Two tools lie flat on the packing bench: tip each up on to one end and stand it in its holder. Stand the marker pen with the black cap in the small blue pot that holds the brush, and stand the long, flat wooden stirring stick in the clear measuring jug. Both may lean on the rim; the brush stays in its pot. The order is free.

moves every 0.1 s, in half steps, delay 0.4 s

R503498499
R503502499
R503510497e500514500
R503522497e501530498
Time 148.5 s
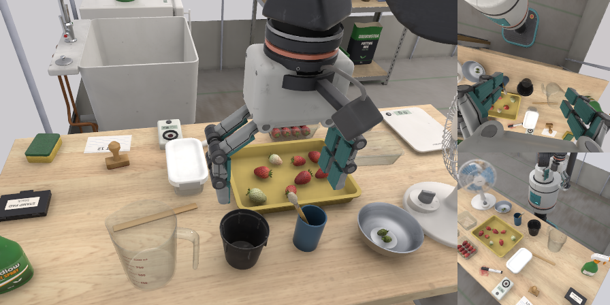C540 R514570325500600500402500480120e609481254

R503536499e500540500
R503546499e497542501
R503550499e497542501
R503544497e499540502
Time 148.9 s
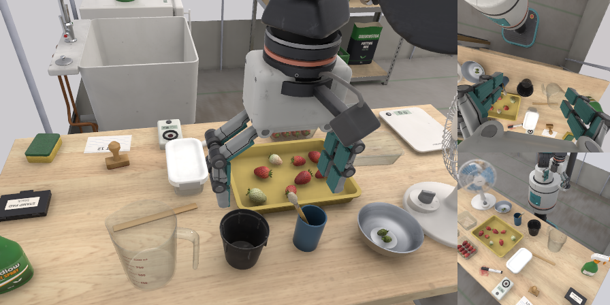C540 R514572325500600500402500480120e608482255

R503536497e500540500
R503536497e500540500
R503536499e500540500
R503536499e500540500
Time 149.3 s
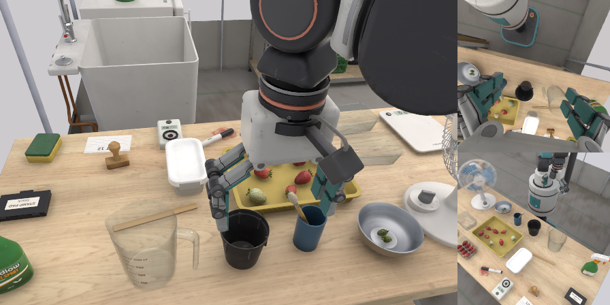C540 R514583325500600500402500480120e608492255

R503538499e500540500
R503538499e500540500
R503538499e500540500
R503538497e500540500
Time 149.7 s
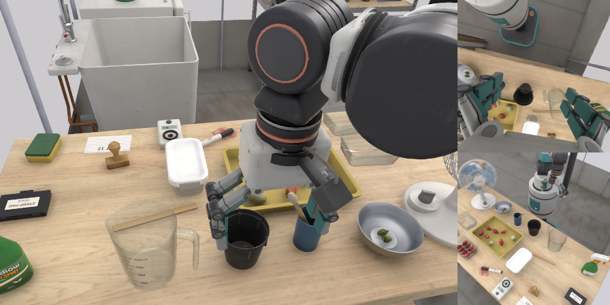C540 R514592325500600500402500480120e608501255

R503534497e501540498
R503522499e503540499
R501510498e503526499
hold
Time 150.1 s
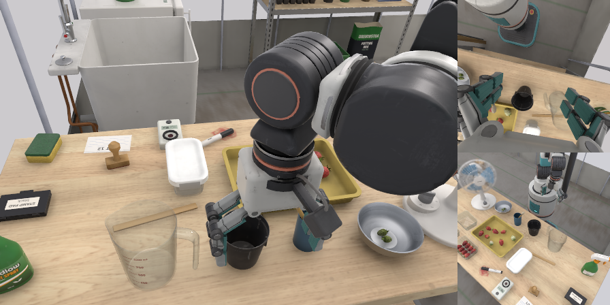C540 R514601325500600500402500480120e608510255

hold
hold
hold
R506498502500502500460
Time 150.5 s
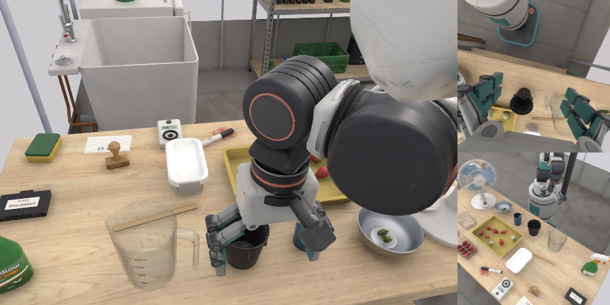C540 R514606325500600500402500480120e609518255

R511496520500506500460
R520496542500512500460
R529494568500520500500
R536494588502524501460
R535494594502526501460
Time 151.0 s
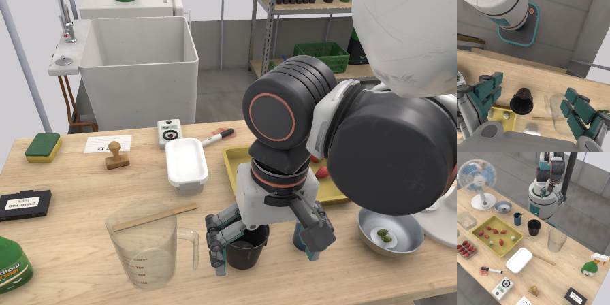C540 R514606325500600500402500481120e608517255

R532494593503528499460
R527494588503532499500
R522494584501536498500
R518494583501536498500
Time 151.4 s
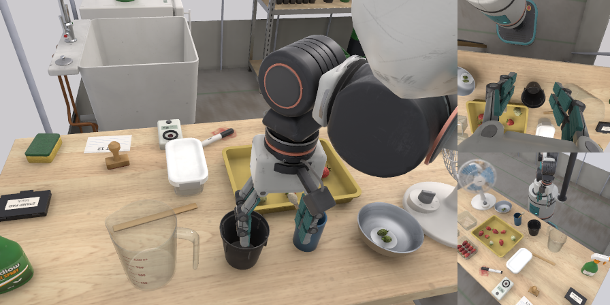C540 R519605340500600499400500494080e603517256

R515496586502536501500
R507496589502536501500
R497498592503536499500
R482502592503534499500
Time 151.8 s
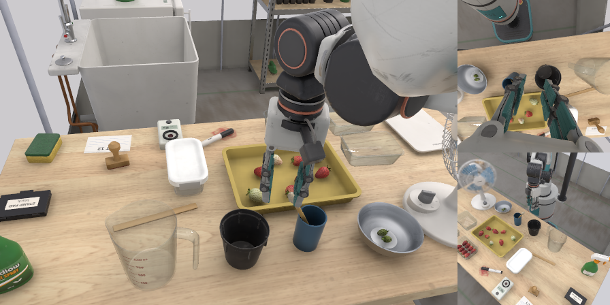C540 R525604360500600499402500519040e594516265

R467506588502532501500
R444510574502528501500
R423514557502524501500
R411518533502522501500
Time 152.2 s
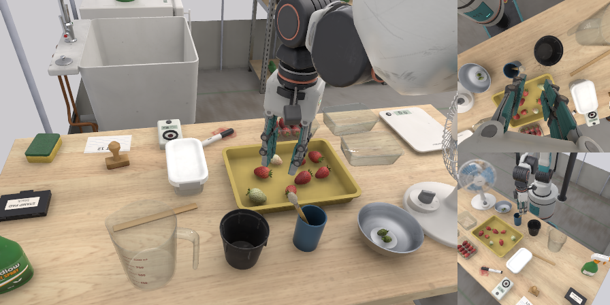C540 R526604380500600499411500545040e586517278

R404520513502520501500
R402522497502518501500
R402524486500518500500
R405526479500518500500
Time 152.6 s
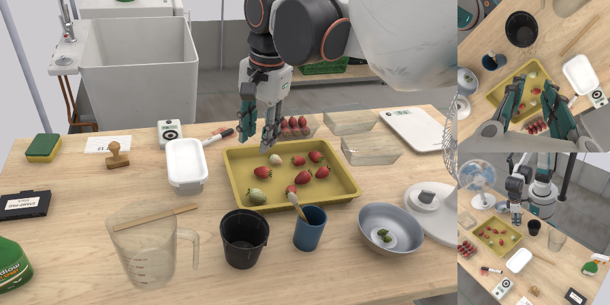C540 R514607398500600499423500564040e576522295

R406528475501516503500
R409530470501516503500
R412532467501516503500
R414534463499516502500
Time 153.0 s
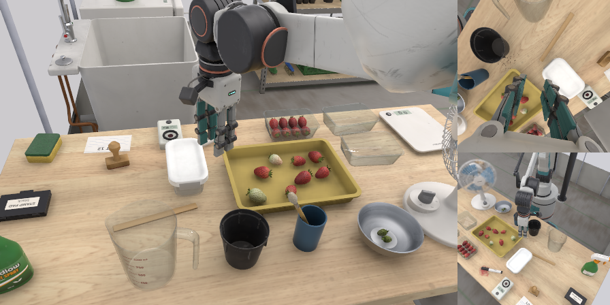C540 R492613399501600500434501575040e564528304

R414536461499516502500
R419542461499514502500
R423548460500512500500
R433554462502512501500
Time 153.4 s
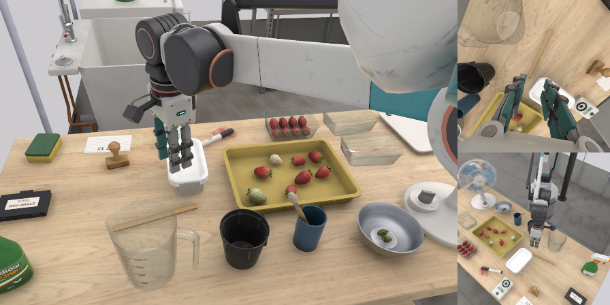C540 R471620393500600500444500583040e554533307

R444558467501512503500
R466552478499512502500
R483542489499508502500
R495522496499504502500
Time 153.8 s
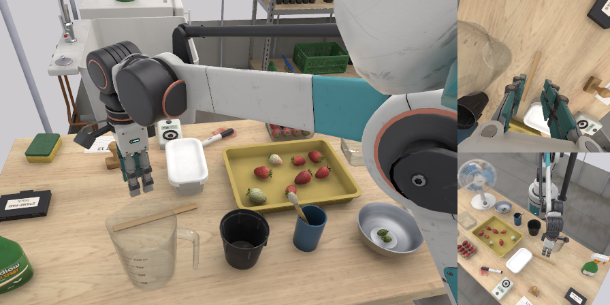C540 R452631384501600500454500589040e542540308

R501506498
hold
hold
hold
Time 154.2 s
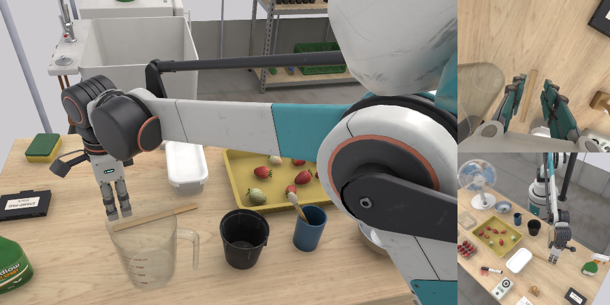C540 R442643379500600500461500592040e535546309

hold
R503494497
R505492498
hold
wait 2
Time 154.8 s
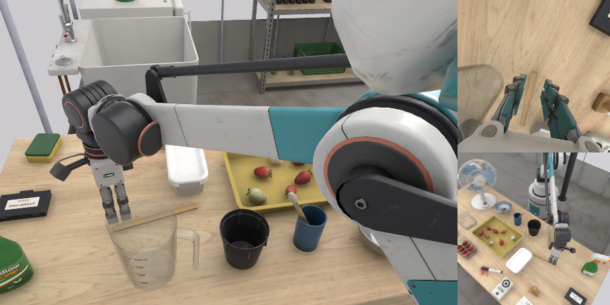C540 R442644379500600500462500593040e535546310

R501518496
R501540496
R501550498
R501548498500498500500
R503534499
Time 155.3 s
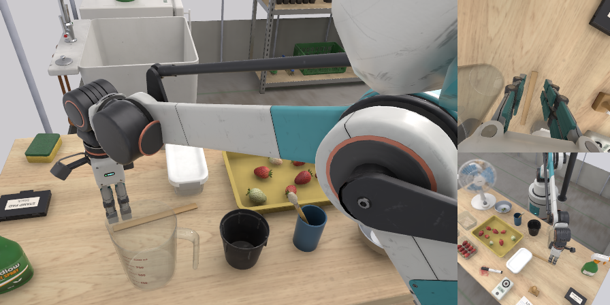C540 R443644379500600500462500593040e535546309

R503518499
R503506499
hold
hold
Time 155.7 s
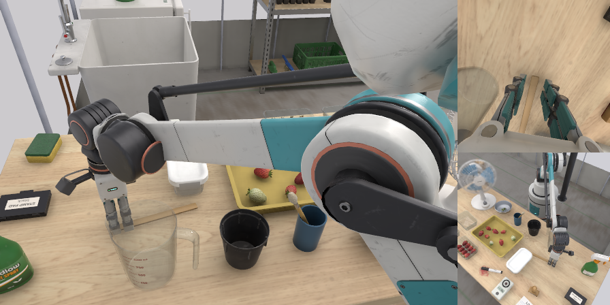C540 R442655379500600500461500592040e533549311

R503498499500500500467
hold
hold
hold
hold
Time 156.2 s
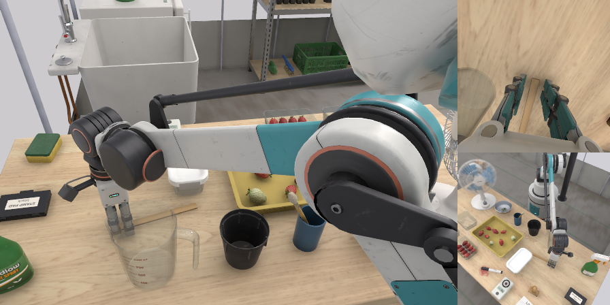C540 R442658379500600500461500592040e532550312

hold
R501488498
R501472496
R505446493494500504500
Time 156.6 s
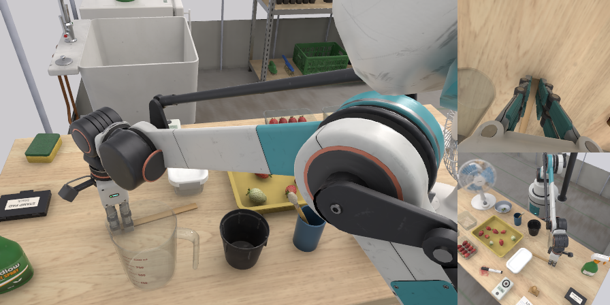C540 R442658379500600500461500592017e532550312

R506420490483498510500
R510404487475496514500
R509398482472496517500
R508398480470496520500
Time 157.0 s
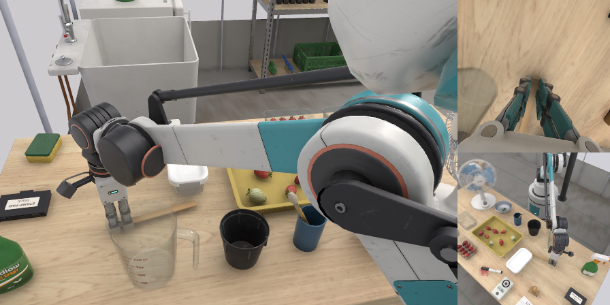C540 R442654378500600499461501592017e533549311

R512400477471494523500
R512406477471494525500
R512410475472494526500
R512412475474492526500
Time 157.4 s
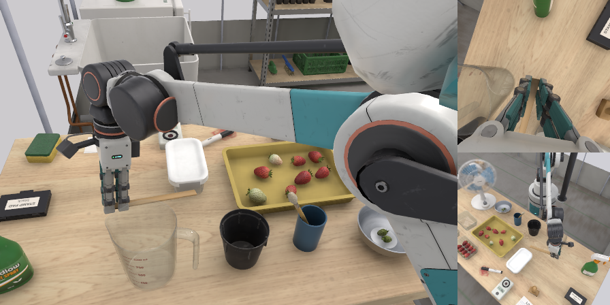C540 R444633375489597480458513590017e540544311

R512414475474492528500
R512416475475494529500
R512418475477494530500
R516418472477492530500
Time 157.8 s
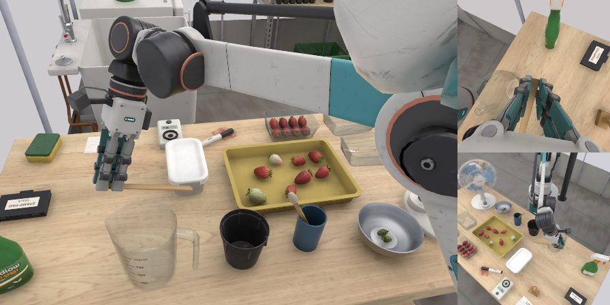C540 R446613370473588460451523584017e547539311

R516418472479492530500
R516420470480492533500
R517420468482492534500
R518420466482492534500
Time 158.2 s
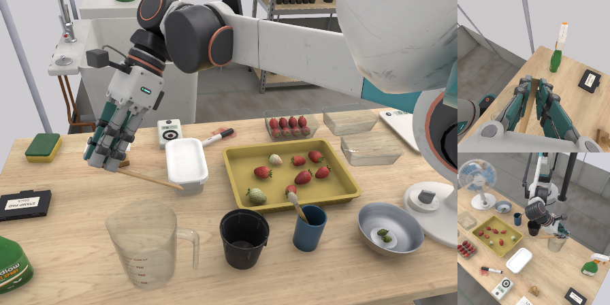C540 R448595365458572444441526577017e554535310

R519420463483492532500
R524430456485490533500
R529446445486490535500
R527484450487492533500
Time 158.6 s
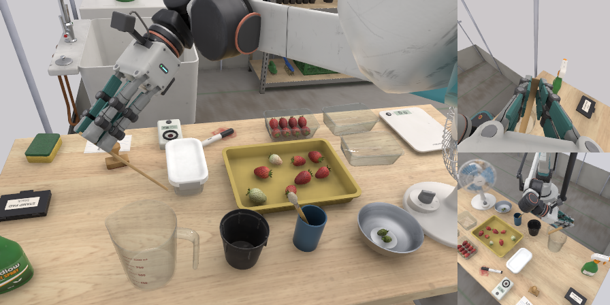C540 R451577358447551433431520570017e560531307

R520536467488492530500
R510560485490492526500
R504550495493496517500
R503528497497498507500
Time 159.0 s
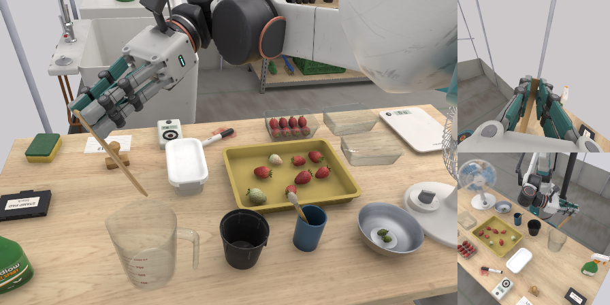C540 R456565348441529424423509563017e566526302

hold
R503500497
hold
hold
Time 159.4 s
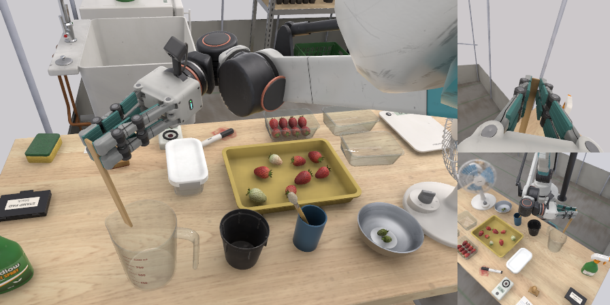C540 R458575346441514421420500560017e565528304

hold
R503516499
R503538499
R503562499
R504582500
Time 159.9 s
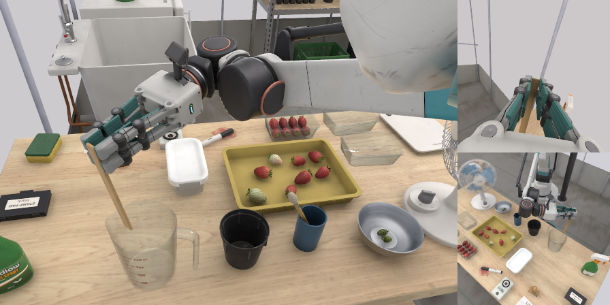C540 R458576345441514421420500560017e564528305

R503592499
R503592499
R503582499
R503570499
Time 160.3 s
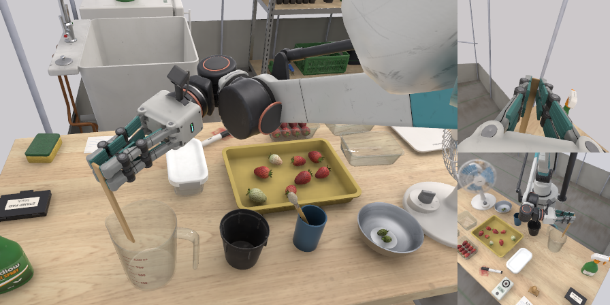C540 R458587345441513421420500560017e562530307

R503552497
R503536497
R503524499
R503514499
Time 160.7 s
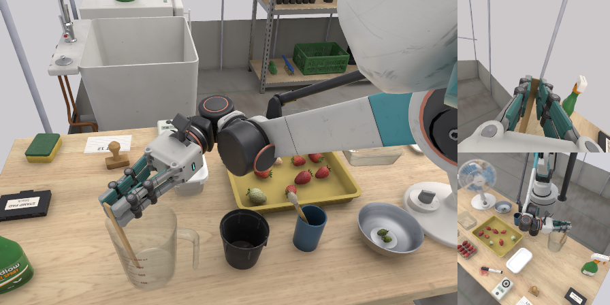C540 R458607346441513421420500560017e556536315

R503506499
hold
hold
hold
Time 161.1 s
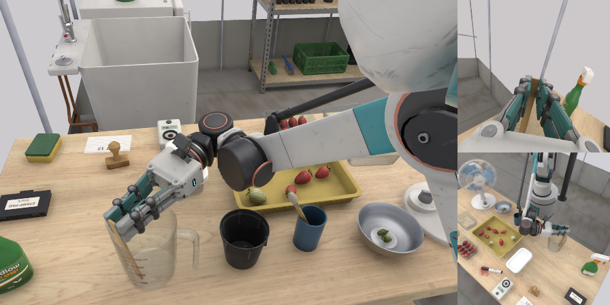C540 R458616346441514421420500560017e553540319

R503496499500500500521
hold
hold
hold
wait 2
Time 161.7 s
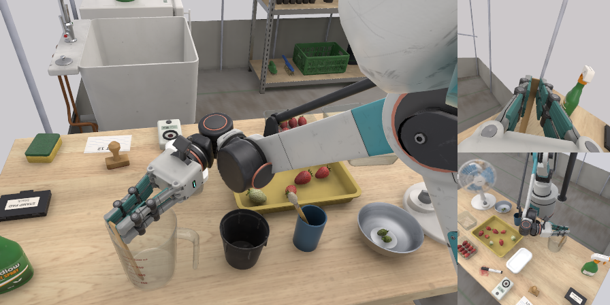C540 R458616346441514421420500560017e553541319

R506490502
R511476511
R519458523
R526442536503502499500
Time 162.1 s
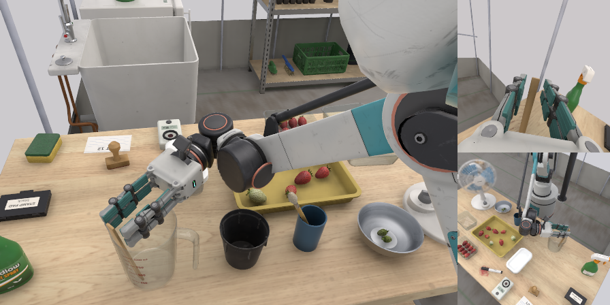C540 R458616346441514421420500560038e553541319

R531442556507506492500
R529458577515514484500
R524476590519518480500
R523486591520516478500
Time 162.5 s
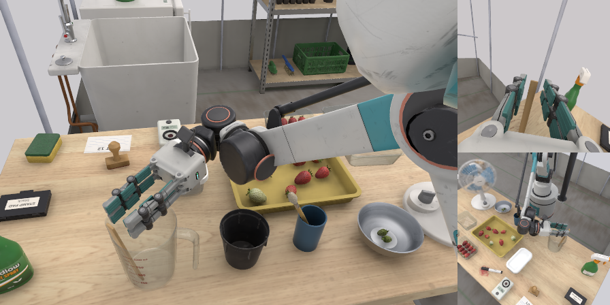C540 R460612349441514421420500560038e555539319

R522492591521514476494
R521494588523512475500
R519496585524512473500
R519500581524510473500
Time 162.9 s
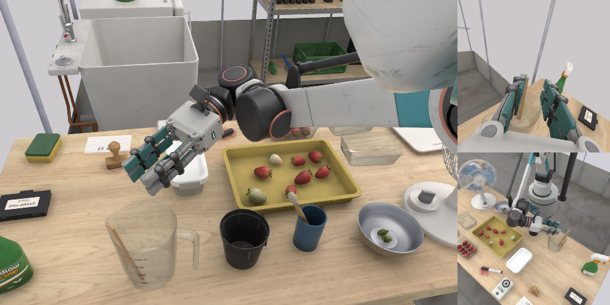C540 R466603365437529428425503567038e562535317

R519502581526508474500
R519504581526506474500
R519506581524504473500
R518510578524502473500
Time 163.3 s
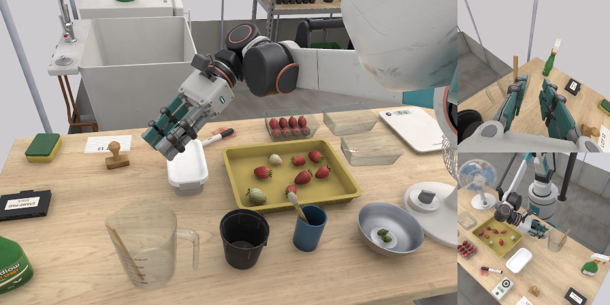C540 R470602385439552440433505574032e564536320

R516512578526502474500
R517514576528500474500
R519518577526500474500
R519522577526498474500
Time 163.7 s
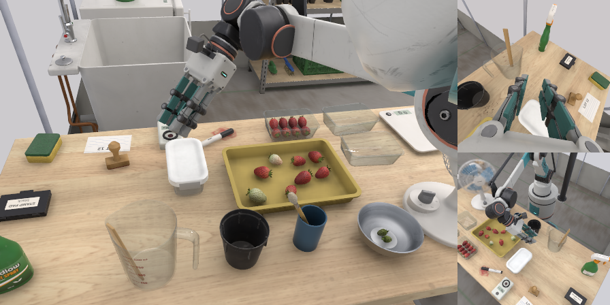C540 R475603404450573454437505577032e562541325

R517526576526498474500
R515530575528496474500
R516536573528496474500
R516542571526494474500
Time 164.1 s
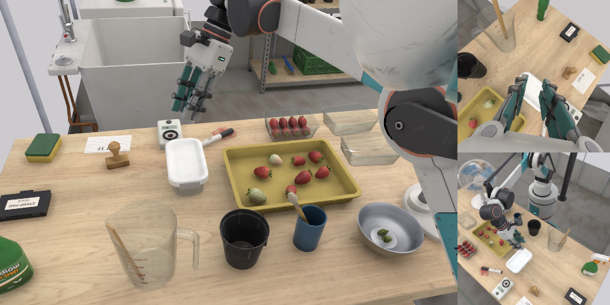C540 R479607421466589469438503578032e558549333

R515552569526494474500
R513564564528492474500
R511574552527492476500
R510582539524492477500
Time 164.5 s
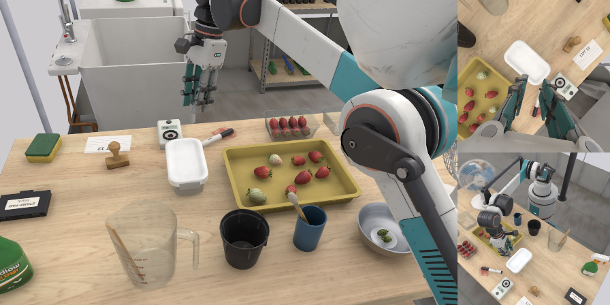C540 R482613438486598486436501577032e551562341

R507576526521490480500
R504560512515492484500
R501538503510496491500
R500516500
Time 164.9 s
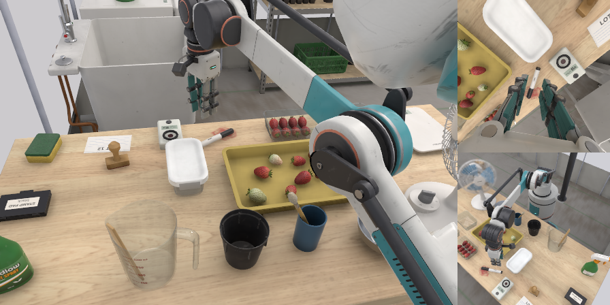C540 R485627453505600505432500573032e545574345

R501502498501498498500
hold
hold
hold
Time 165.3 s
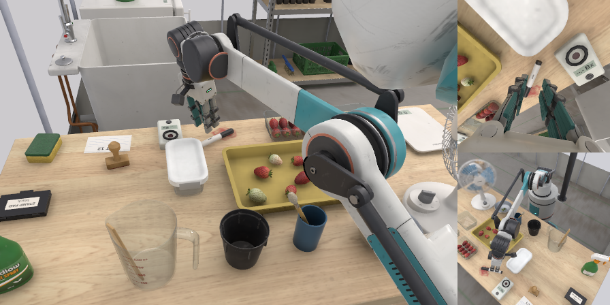C540 R486641457516597517428500569032e543574344

R499510493502498501500
R495522491
R495530491503498499500
R500536496501498498500
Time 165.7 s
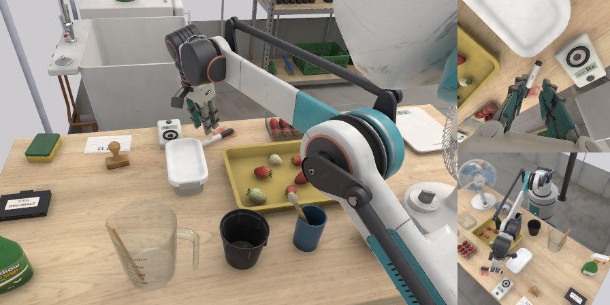C540 R486642457517597517427500569032e543574344

R501536496
R503534499
R501524498
R501514498
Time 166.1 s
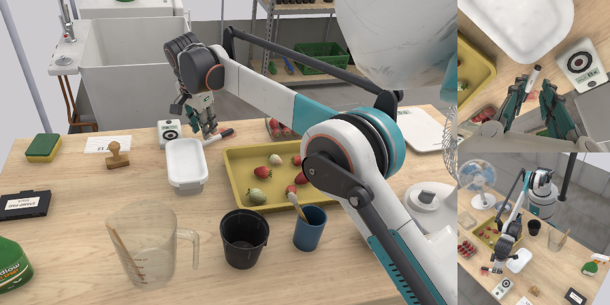C540 R485647456517597519426500568032e542573343

R503504497
hold
hold
hold
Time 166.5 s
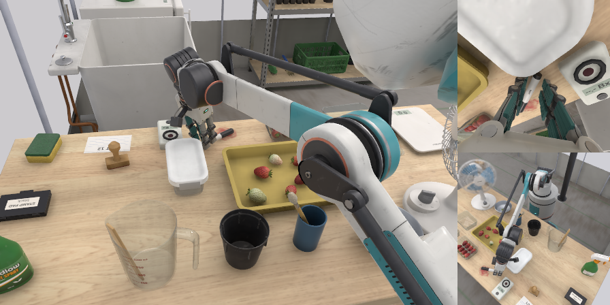C540 R485655456517597519426500567032e541575343

R501496498500500500475
hold
hold
hold
hold
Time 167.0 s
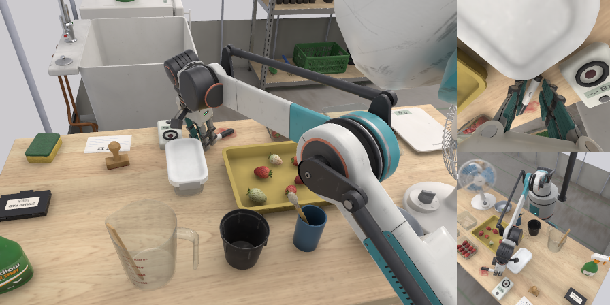C540 R485656455517597519426500567032e541575344

hold
R503488499
R503470497
R507444492500502506500
